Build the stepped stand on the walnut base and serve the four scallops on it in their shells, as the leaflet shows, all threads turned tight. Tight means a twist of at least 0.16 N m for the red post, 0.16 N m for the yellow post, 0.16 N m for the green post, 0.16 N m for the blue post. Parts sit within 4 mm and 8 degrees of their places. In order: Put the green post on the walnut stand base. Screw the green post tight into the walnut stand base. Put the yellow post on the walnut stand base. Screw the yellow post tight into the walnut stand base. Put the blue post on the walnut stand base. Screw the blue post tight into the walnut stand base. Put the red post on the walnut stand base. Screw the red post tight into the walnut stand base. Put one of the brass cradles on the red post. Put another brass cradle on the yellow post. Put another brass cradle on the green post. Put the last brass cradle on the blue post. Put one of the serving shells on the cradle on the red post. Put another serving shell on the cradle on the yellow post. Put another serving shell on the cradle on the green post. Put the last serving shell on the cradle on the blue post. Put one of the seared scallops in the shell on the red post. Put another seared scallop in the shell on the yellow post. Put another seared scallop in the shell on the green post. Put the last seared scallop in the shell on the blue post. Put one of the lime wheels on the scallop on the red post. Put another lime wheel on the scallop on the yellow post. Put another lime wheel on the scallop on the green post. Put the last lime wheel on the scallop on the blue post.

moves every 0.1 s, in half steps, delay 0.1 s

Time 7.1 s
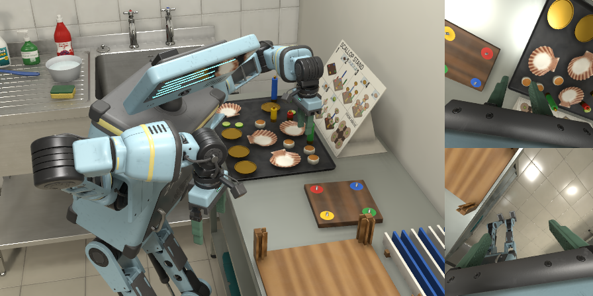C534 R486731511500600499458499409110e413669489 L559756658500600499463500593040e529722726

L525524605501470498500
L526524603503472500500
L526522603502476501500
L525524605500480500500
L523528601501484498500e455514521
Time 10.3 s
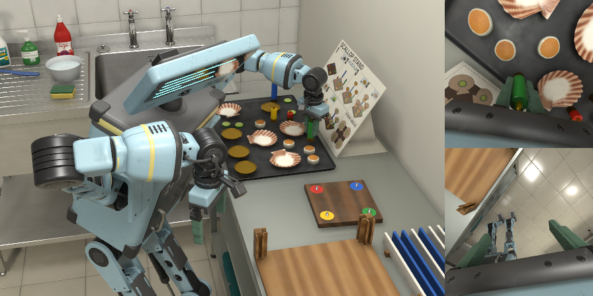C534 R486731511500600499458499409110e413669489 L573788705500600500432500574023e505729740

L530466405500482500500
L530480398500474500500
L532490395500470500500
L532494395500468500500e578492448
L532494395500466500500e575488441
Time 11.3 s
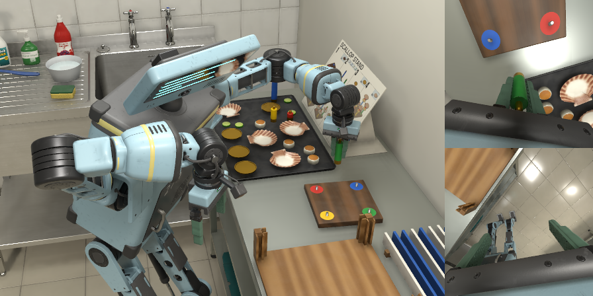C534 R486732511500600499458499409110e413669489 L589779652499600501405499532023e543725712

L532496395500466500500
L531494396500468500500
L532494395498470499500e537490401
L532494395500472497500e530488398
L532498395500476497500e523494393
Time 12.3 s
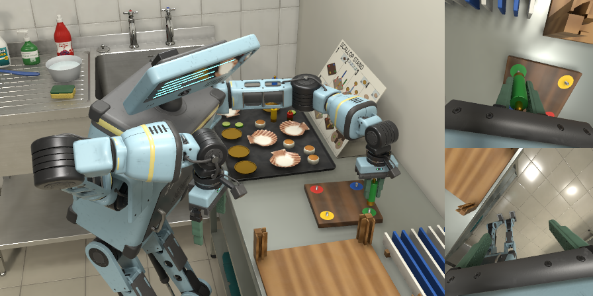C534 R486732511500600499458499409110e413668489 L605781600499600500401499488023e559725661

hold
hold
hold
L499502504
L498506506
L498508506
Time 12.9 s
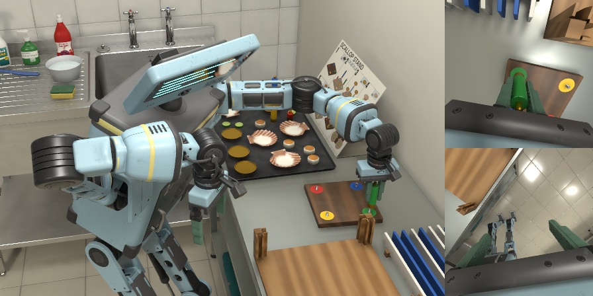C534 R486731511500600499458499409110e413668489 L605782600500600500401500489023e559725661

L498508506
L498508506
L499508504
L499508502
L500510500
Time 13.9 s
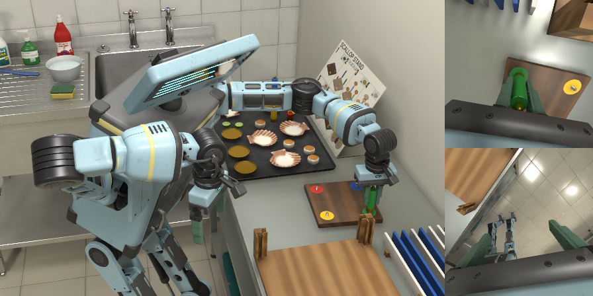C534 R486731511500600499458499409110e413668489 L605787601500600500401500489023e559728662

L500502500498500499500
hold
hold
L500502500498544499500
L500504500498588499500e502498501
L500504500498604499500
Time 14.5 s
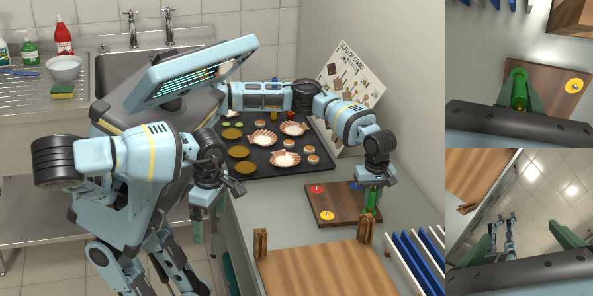C534 R486732511500600499458499409110e413668489 L605788601500600500400500502023e559728662

L500504500498606499500
L500504500498606499500
L500504500498608499500e502498501
L500504500498608499500
L501504498498608499500
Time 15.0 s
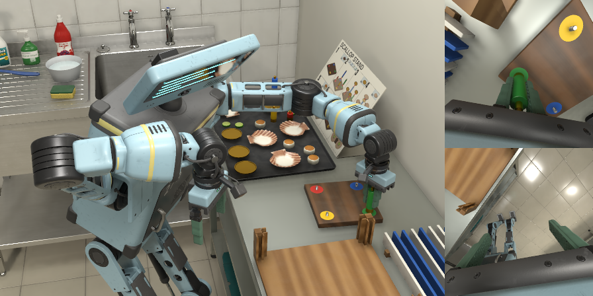C534 R486731511500600499458499409110e413669489 L605788601499600500446500584023e559728662

L501504498498606499500
L501504498498606499500e499500504
L501504498498606499500
L501504498500608497500
L501504498498608499500e499500502
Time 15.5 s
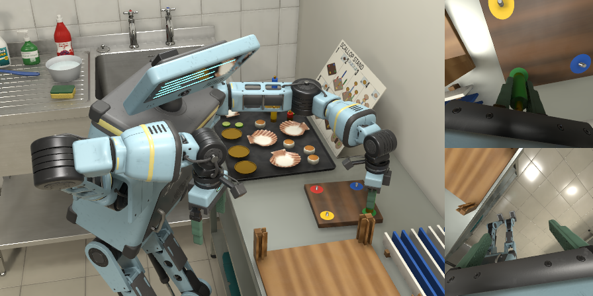C534 R486732511500600499458499409110e413669489 L605788601499600500542500591023e559728662

L501504498498606499500
L501504498498606499500
L501504498500606500500
L501504498500608497500e502498501
L501504498498608499500
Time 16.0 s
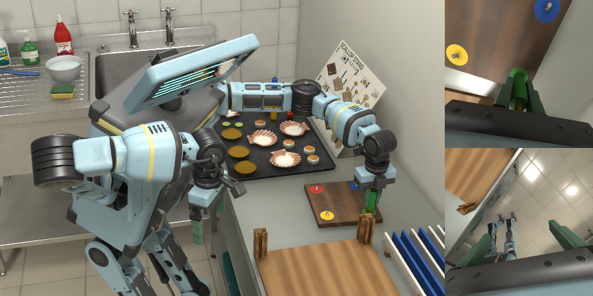C534 R486731511500600499458499409110e413668489 L605788601499600501599500514023e559729662

L501504498501606498500
L500504497500606497500
L500504497498608499500e500498503
L500504497500608497500
L500504497500606497500
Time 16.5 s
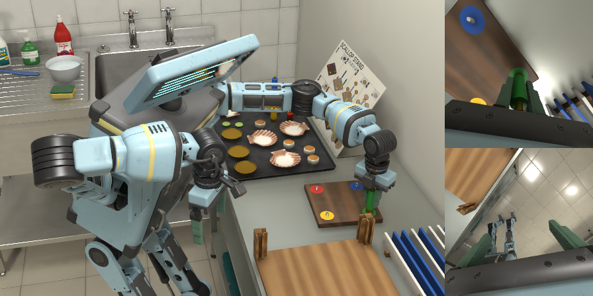C534 R486731511500600499458499409110e413668489 L605788601500600500565500424023e559729662

L500504497500606497500
L498504499500606497500e501498506
L498504499498606499500
L498504499498608499500
L498504499498600499500
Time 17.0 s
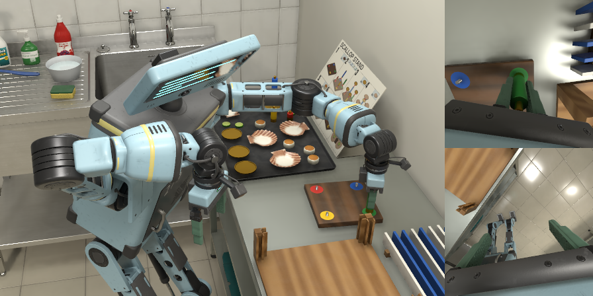C534 R486732511500600499458499409110e413669489 L605788601500600500472500404023e559729663

L498504499498562499500
L498504499498524499500
hold
hold
L500500500500500500500
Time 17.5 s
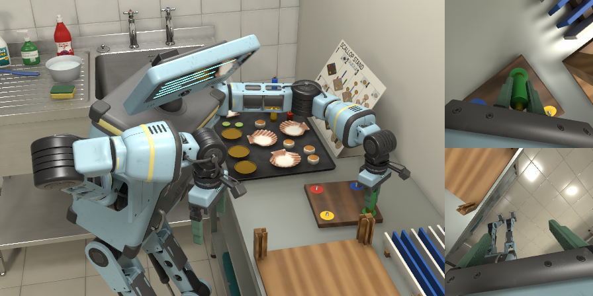C534 R486731511500600499458499409110e413669489 L605788601500600500430500428023e559730663

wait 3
L500500500500500500510
L500500500500500500509
hold
hold
L500500500500496500500
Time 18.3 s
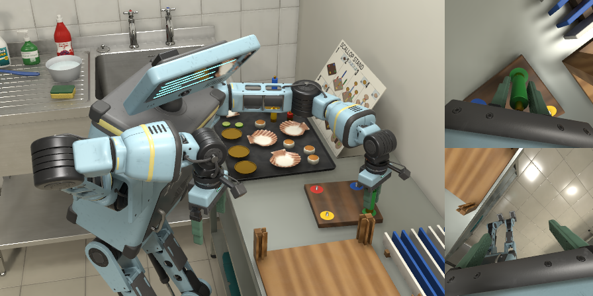C534 R486731511500600499458499409110e413669489 L605788601500600500430500428032e559730663

L500502500500462500500
L500504500500418500500
L500504500500396500500
L500500500498390499500e502496501
L498500499500388500500
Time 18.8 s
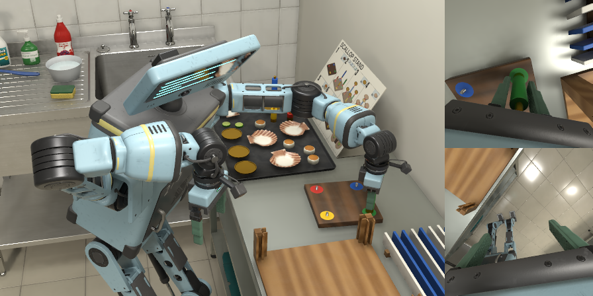C534 R486731511500600499458499409110e413669489 L605788601500600500473500404032e559731663

L500500500500390500500
L500500500500390500500e500500500
L500500500499388502500
L500500500499390502500
L500500500500390500500e498498499
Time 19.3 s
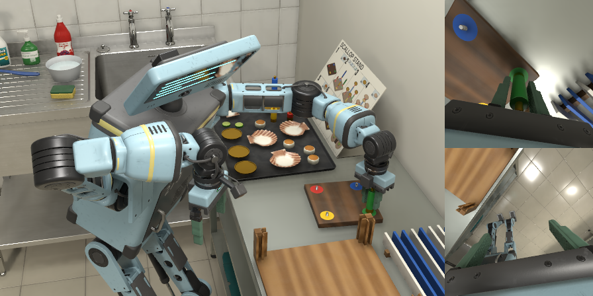C534 R486732511500600499458499409110e413669489 L605788601500600500562500422032e560730663

L500500500500388500500
L500500500500388500500
L500504500499388502500e500500500
L500500500499390502500
L500498500500390500500
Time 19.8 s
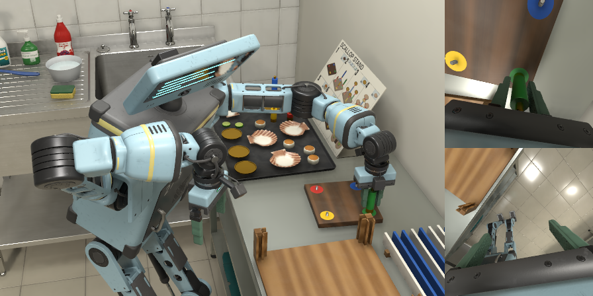C534 R486732511500600499458499409110e413669489 L605789601500600500599500515032e559730662

L500500500500390500500e500498500
L500502500500390500500
L500500500499388502500
L500500500499390502500
L500500500500388500500e500496503
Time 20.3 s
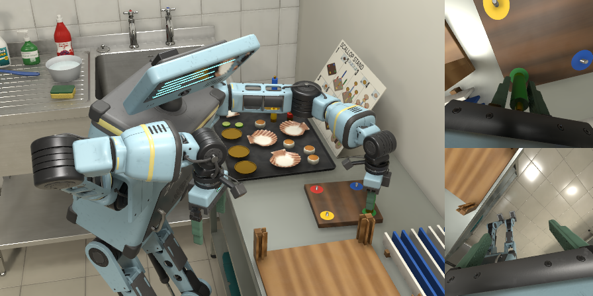C534 R486731511500600499458499409110e413669489 L605788601500600500528500596032e559731662

L500500500500390500500
L500500500500390500500
L500498500498390499500e499498504
L500500500500392500500
L500500500499428502500
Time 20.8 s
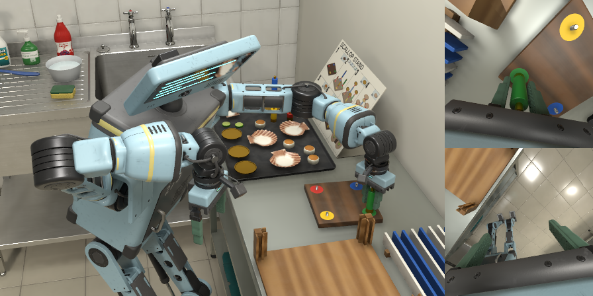C534 R486731511500600499458499409110e413669489 L605788601500600500431500572032e559731663

L500502500499472502500
L500500500500494500500
L500500500500500500481
hold
hold
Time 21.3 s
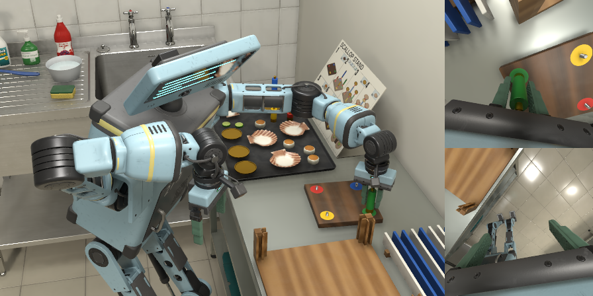C534 R486731511500600499458499409110e413669489 L605788601500600500411500546024e559731663

hold
L500500500500504500500
L500500500501538498500
L500500500501580498500e500496500
L500500500501604498500
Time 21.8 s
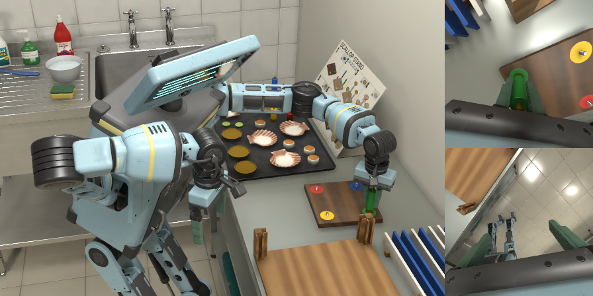C534 R486731511500600499458499409110e413669489 L605788601500600500417500556023e559731663

L500500500501610498500
L500500500501612498500e500498500
L500500500500610497500
L501500498500610497500
L501500498500610497500e500496500
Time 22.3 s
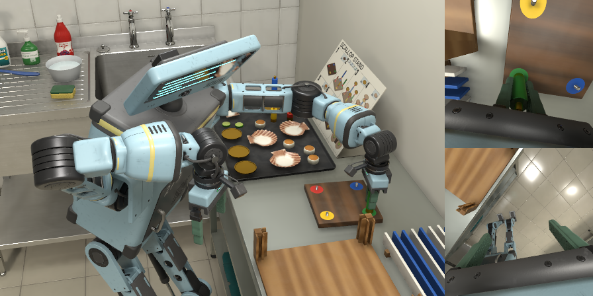C534 R486731511500600499458499409110e413669489 L605788601499600500494500600023e559731663

L501500498500610497500
L501500498498612499500
L501500498498612499500
L501500498500610497500e500496503
L501500498498610499500
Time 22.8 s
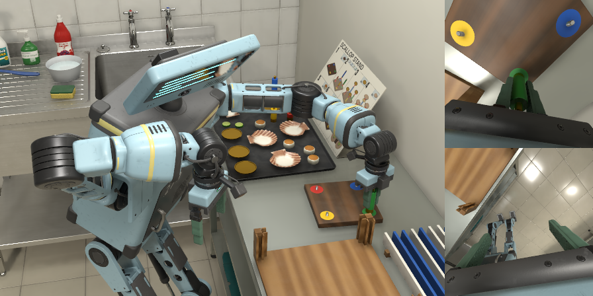C534 R486731511500600499458499409110e413669489 L605788601499600501589500547023e559731662

L500500497498610499500
L500500497500612497500e500498503
L501500498501612498500
L500500500500612500500
L500500500498612499500e502498501
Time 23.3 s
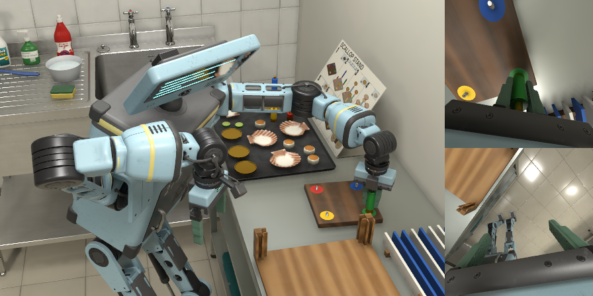C534 R486731511500600499458499409110e413669489 L605789601500600501585501448023e559730662

L500500500500610497500
L500500500500610497500
L500500500500612497500
L500500500500612497500e501496506
L500500500498610499500
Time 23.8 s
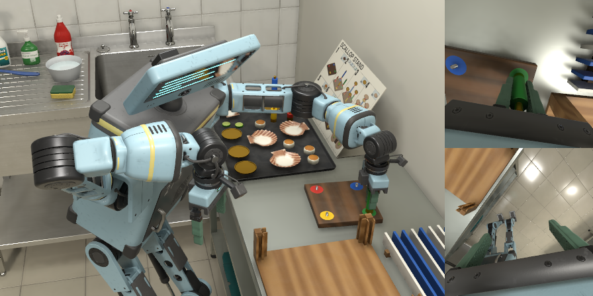C534 R486732511500600499458499409110e413669489 L605789601500600500498500400023e559731662

L500500500498608499500
L500500500498574499500
L500500500498530499500
hold
hold
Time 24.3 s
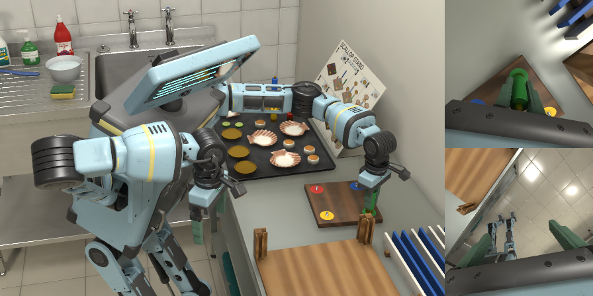C534 R486731511500600499458499409110e413669489 L605789601500600500430500428023e559731662

L500500500498500499510
L500500500498500499509
hold
hold
L500500500500496500500
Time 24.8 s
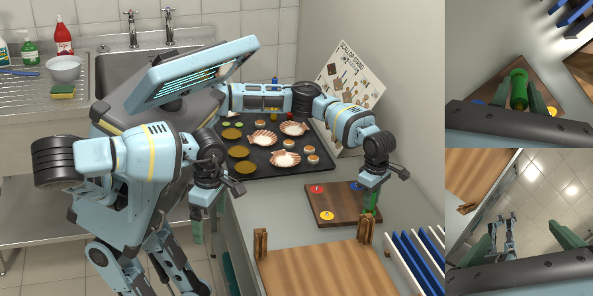C534 R486731511500600499458499409110e413669489 L605789601500600500430500429032e559731663

L500500500500462500500e500494500
L500500500500418500500
L500500500500396500500
L500500500500390500500e501498496
L500500500499388502500
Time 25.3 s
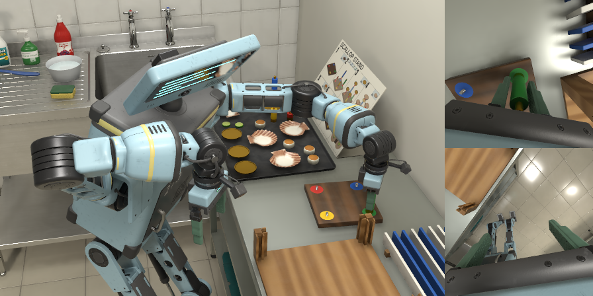C534 R486731511500600499458499409110e413669489 L605789601500600500464500407032e559731663

L500500500499388502500
L499502502500390500500e501500498
L500500500500390500500
L500500500500390500500
L500500500499390502500e501498498
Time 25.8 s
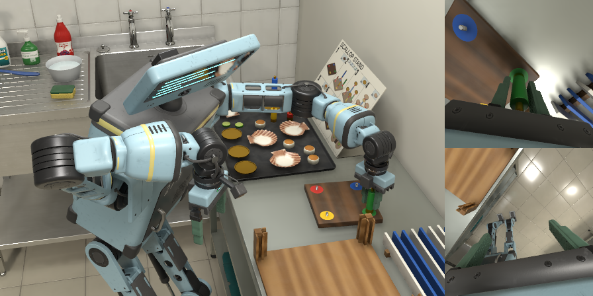C534 R486731511500600499458499409110e413668489 L605789601500600500570500428032e559730663

L500500500499390502500
L500500500500388500500
L500500500500388500500
L500500500499390502500e500496500
L500500500499390502500
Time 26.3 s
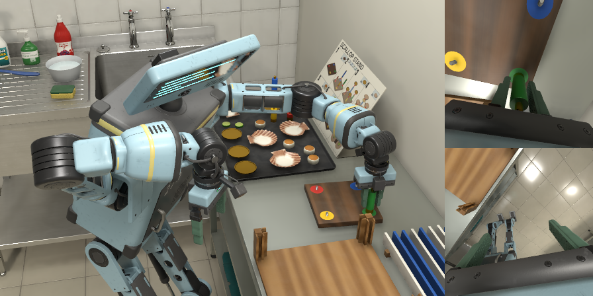C534 R486731511500600499458499409110e413669489 L605789601500600500597500524032e559731662

L500498500500388500500
L500500500500388500500
L500500500499390502500e500498500
L500502500499390502500
L500500500500388500500
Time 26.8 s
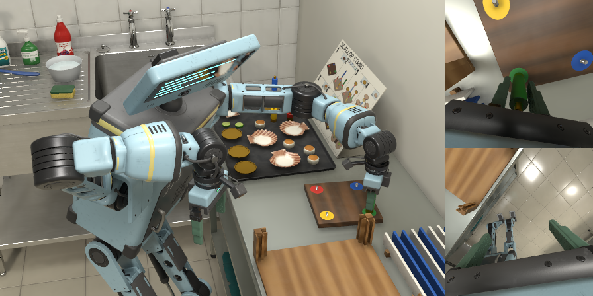C534 R486731511500600499458499409110e413669489 L605789601499600500528500596032e559731662

L500502500500388500500e502498501
L500500500500390500500
L500498500499390502500
L500496500499392502500
L500500500500426500500
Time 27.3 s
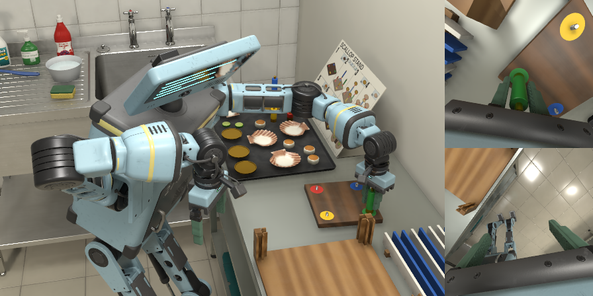C534 R486732511500600499458499409110e413669489 L605789601500600500439500579032e560731663

Le500494500
L498500499500494500500
L500500500500500500480
hold
hold
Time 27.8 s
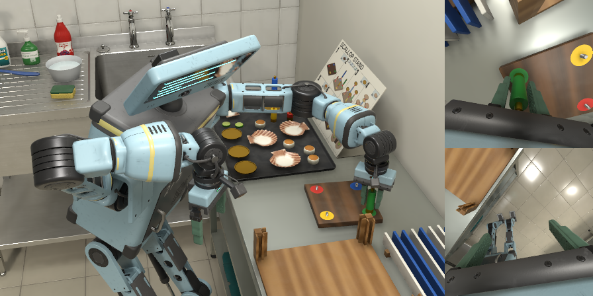C534 R486731511500600499458499409110e413669489 L605789601500600500411500546032e559730663

hold
L500500500500504500500
L500500500500538500500
L500500500500580500500
L500500500500604500500
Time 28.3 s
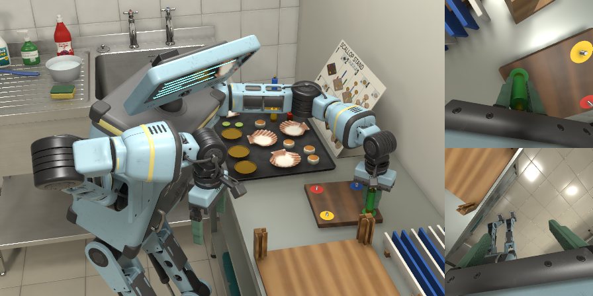C534 R486731511500600499458499409110e413669489 L605789601499600500417500556023e559731663

L500500500501610498500e500496500
L500500500500610497500
L500500500498612499500
L500500500500612497500e500496500
L500500500500612497500
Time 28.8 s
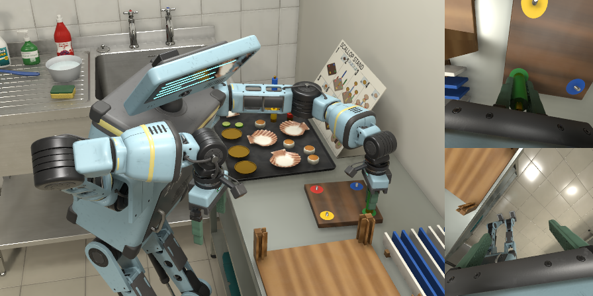C534 R486731511500600499458499409110e413669489 L605789601499600500504500600023e559731662

L500500500500612500500
L500500500500610500500
L500500500498612499500e501496506
L500500500500612500500
L500500500500612500500
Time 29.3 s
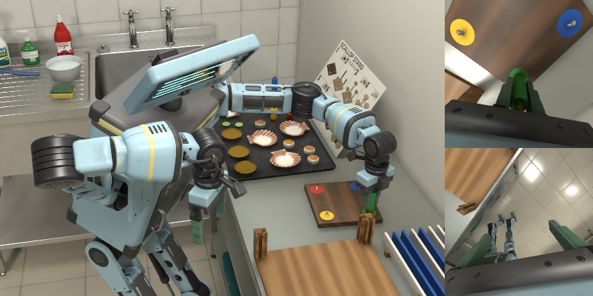C534 R486732511500600499458499409110e413669489 L605789601499600500588500547023e559730662

L500500500498612499500
L500500500501610498500e499496502
L500500500501610498500
L500500500498610499500
L502500501500612500500e500498500
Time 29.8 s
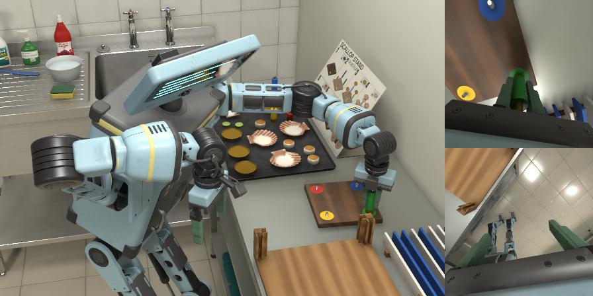C534 R486731511500600499458499409110e413669489 L605789601500600501585501448023e559730662

L500500500501610498500
L500500500500612497500
L500500500498612499500e500498503
L500500500498610499500
L500500500500610497500
